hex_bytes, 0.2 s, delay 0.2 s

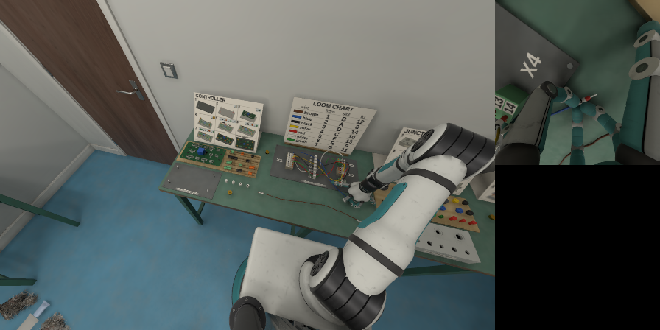R 552 910 381, 0 100 4, -55 4 -84, 4, tips 0 -9 133, 112 -36 130, 7 9 133, -6 8 133, -113 -37 129. Base. Camera 1761, 0 83 55, 100 0 0

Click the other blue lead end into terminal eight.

800800800800800800FFF8008008007D480F8248008008008008008007F17F87F0800800800
